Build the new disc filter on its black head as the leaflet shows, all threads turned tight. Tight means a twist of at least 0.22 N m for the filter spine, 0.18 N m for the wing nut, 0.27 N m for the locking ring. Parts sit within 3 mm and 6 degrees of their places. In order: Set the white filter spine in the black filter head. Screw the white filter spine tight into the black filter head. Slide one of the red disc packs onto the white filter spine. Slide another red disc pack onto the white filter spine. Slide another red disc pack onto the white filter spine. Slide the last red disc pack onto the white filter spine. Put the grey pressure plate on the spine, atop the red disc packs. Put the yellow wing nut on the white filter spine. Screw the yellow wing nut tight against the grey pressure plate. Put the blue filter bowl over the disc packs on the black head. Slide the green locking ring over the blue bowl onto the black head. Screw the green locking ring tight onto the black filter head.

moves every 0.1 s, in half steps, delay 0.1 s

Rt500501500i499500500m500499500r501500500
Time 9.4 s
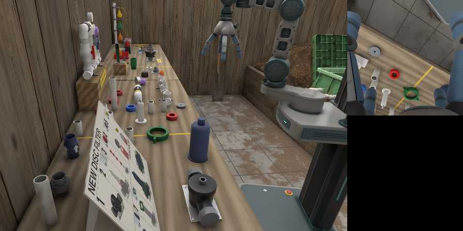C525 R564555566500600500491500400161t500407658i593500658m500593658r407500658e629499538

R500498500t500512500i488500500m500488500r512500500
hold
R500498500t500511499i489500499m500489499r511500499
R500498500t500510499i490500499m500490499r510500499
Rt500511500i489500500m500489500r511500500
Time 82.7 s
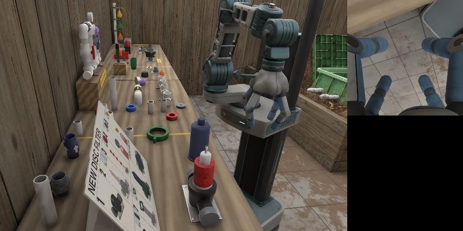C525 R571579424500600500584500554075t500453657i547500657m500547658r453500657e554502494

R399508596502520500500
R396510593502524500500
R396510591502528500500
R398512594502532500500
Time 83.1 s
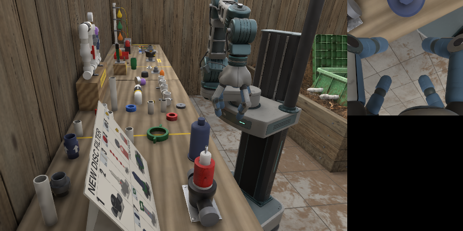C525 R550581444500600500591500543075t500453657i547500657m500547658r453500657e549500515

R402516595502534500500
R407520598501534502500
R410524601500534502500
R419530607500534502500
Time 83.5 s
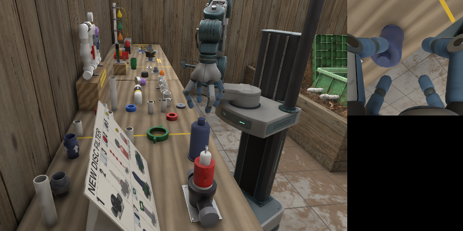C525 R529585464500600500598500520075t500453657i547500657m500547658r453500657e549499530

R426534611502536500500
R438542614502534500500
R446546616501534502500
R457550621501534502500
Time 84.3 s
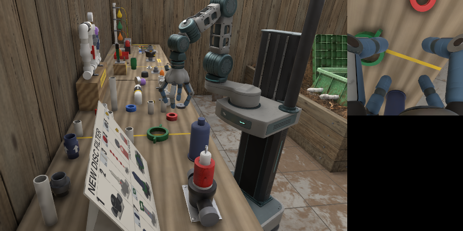C525 R506603512501600500596499472075t500453657i547500657m500547658r453500657e555499547

R486556602501530502500
R493548575500524502500e481508516
R495536542500514500500e481508510
R500520516502506500500e489506503
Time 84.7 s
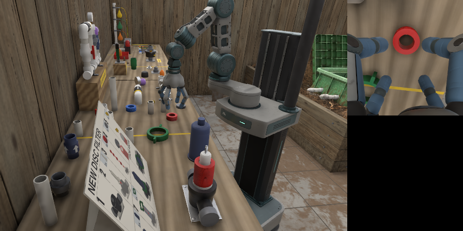C525 R503615533500600500588500452075t500453657i547500657m500547658r453500657e552500551

hold
R500500500
hold
hold
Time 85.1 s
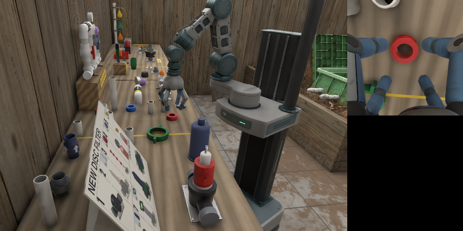C525 R503617535500600500587500450075t500453657i547500657m500547658r453500657e551501551

R499524498t500502500i497500500m500497499r503500500
R499546496t500505499i492500499m500492498r508500499
R499558498t500501500i498500500m500497500r502500500e457520489
R500554500t500504499i494500499m500493499r506500499e459520490
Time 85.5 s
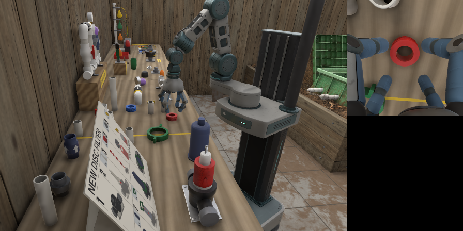C525 R502622535500600501587500450071t500455657i545500657m500544657r455500657e546502550

R504544501t500504501i496500501m500496501r504500501
R500530498i496500500r504500500
R499516498t500504501i496500501m500496501r504500501
Rt500505500i495500500m500495500r505500500
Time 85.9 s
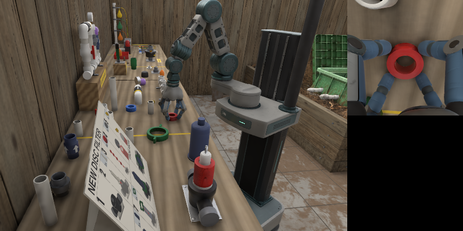C525 R502631535500600501587500450061t500459658i539500657m500539657r460500657e539505547

Rt500506500i495500500m500495500r505500500
R500500500t500503500i499500500m500499500r505500500
Rt500503499i495500499m500495499r505500499
Rt500506498i490500497m500490497r509500497
Rt500509497i486500495m500485495r513500495
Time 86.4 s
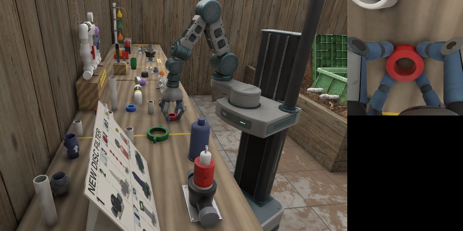C525 R502632535500600501587500450054t500463658i536500658m500535658r464500658e539506547

Rm500486495
hold
R499488496
R499468489500496500500
R499450465500490502500
R499442432500480500500
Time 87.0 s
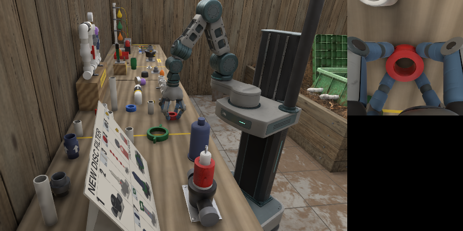C525 R502629534500600501587500451053t500463658i536500657m500535658r464500657e541505548

R499442401500472500500
R497444382500470500500
R501446374500470498500
R502448370499472498500
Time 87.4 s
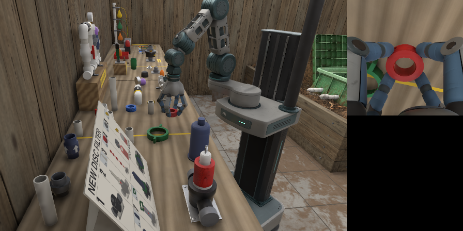C525 R502617516499600500594501467053t500463658i536500657m500535658r464500657e546502543

R505448369498474500500
R506448370500476500500
R510446371500478500500
R514446373500480500500
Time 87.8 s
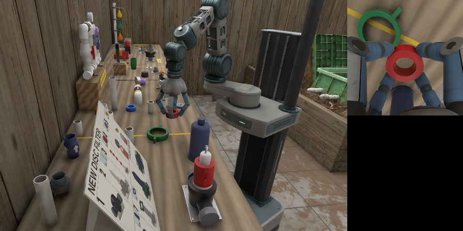C525 R503606489499600500599501485053t500463658i536500657m500535658r464500657e544501533

R521444375498482500500
R527444377498484500500
R532444376500486500500
R537444377500486500500
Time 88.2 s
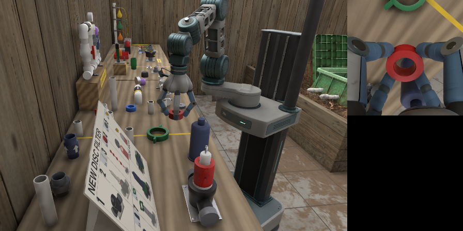C525 R507595463500600500600500498053t500463658i536500657m500535658r464500657e541502520

R541448378500486500500e495516422
R542452377498488500500
R540460374498490500500
R538466369500494500500
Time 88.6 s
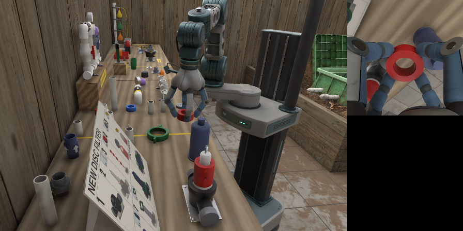C525 R515583437500600500600500508053t500463658i536500657m500535658r464500657e540505503

R536474369500496500500
R534480366
R528486373500498500500
R524492382
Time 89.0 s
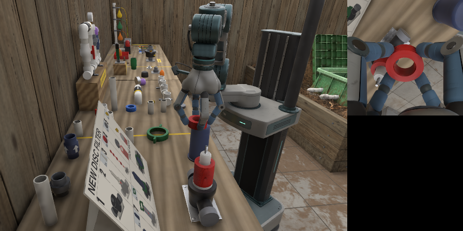C525 R523577410500600501599500511053t500463658i536500657m500535658r464500657e540510479

R519502410498498501500
R512512445498498501500
R504514476
hold
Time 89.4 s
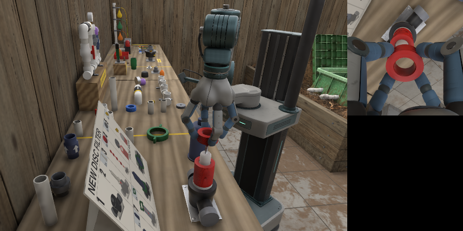C525 R527577391500600501599500513053t500463658i536500657m500535658r464500657e543518460

R499502498
hold
hold
R498522500
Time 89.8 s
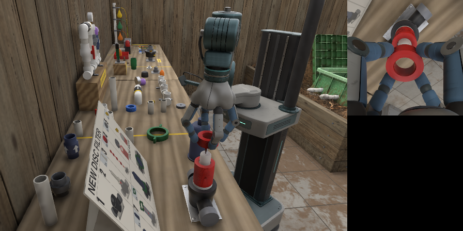C525 R527578389500600500599500513053t500463658i536500657m500535658r464500657e543518459

R496542499
R496546499499500498500
R498536500
R500532502
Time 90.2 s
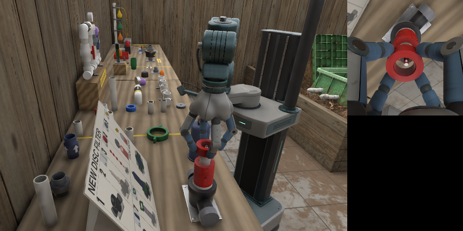C525 R526586389500600500599500513053t500463658i536500657m500535658r464500657e542519460

R500534500500500500500
R500532498
R500528498
R500518498
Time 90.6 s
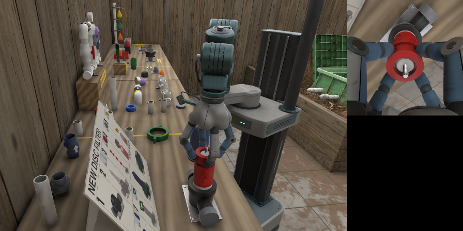C525 R526592390500600500599500513053t500464658i536500657m500535658r464500657e541521460

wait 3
Rt500504499i494500498m500493498r506500498
Rt500499500i501500500m500499500r501500500
Rt500498500i502500500m500502500r498500500
Rt500496500i504500500m500504500r496500500
Rt500495500i505500500m500507500r494500500
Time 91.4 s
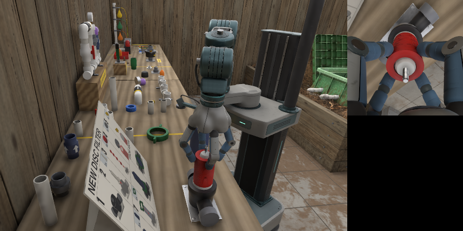C525 R526594389500600500599500513056t500462658i538500657m500536658r463500658e541521460

Ri505500500
Rt500498500i502500500m500503500
hold
hold
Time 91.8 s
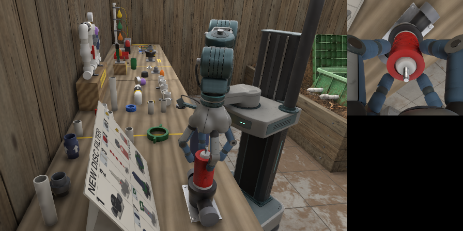C525 R526594389500600500599500513066t500457658i543500658m500542658r458500658e541521460

hold
R500466502t500496500i504500500m500504500r496500500
R498434508
R495420528i503500500
R491428553
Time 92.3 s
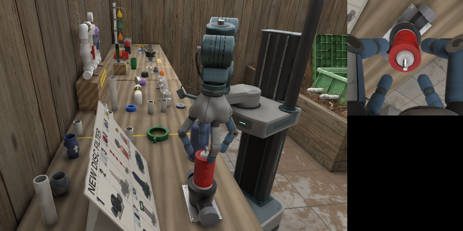C525 R526585390500600499599500513073t500454658i546500658m500545658r455500658e541519461

R481442590502502500500
R474458619502504500500
R470476635500506500500
R469488639500508498500
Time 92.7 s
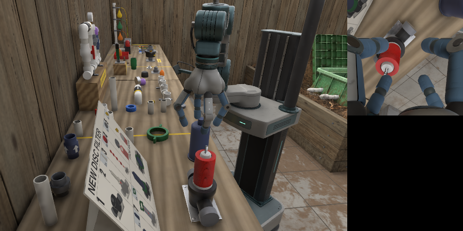C525 R522575410500600500599500511074t500453658i546500658m500546658r454500658e541511477

R467498638502510499500
R465506638502510499500
R463512637502512499500
R459514636500514500500
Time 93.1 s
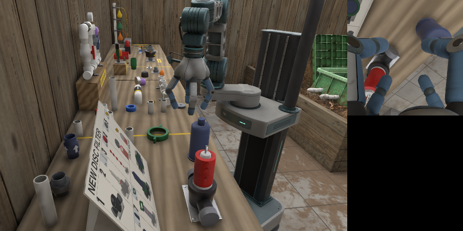C525 R515575438500600499600500504074t500453658i546500658m500546658r454500658e541503503

R458518634500518500500
R458522634502520499500
R458526634502522499500
R460528632502524500500
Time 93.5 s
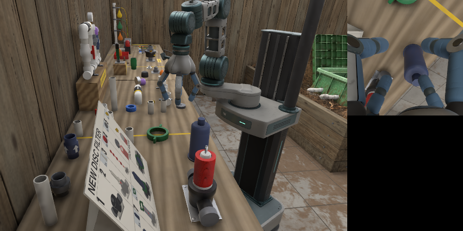C525 R507579466500600499600499491074t500453658i546500658m500546658r454500658e544500524

R464532633502526500500
R468534634502528500500
R474538634500530500500
R482538634500530500500
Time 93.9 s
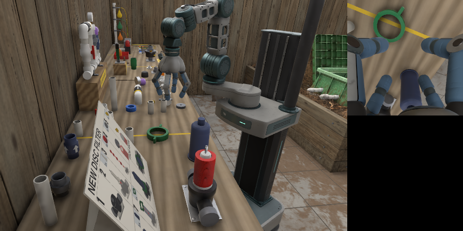C525 R499586494500600500596500472074t500453658i546500658m500546658r454500658e550499539

R494542635502528500500
R501542632502530500500
R512544631502530500500
R520546631502530500500e532500543
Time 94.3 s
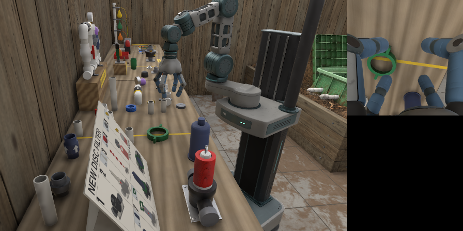C525 R498595522500600499588499452074t500453658i546500658m500546658r454500658e557499549

R528546631502532500500
R537546631500532500500
R540548626500532500500
R543550622502534500500e518502534
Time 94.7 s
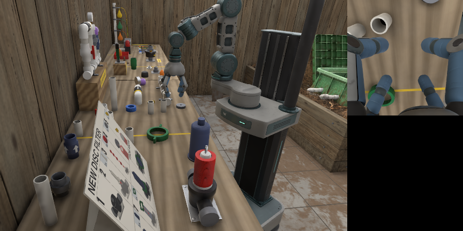C525 R505604549501600499575499434074t500453658i546500658m500546658r454500658e563499557

R545550615502534500500e512504540
R546550605502532500500e505506536
R533548572502524500500e495508528
R519542540502514500500e487510519
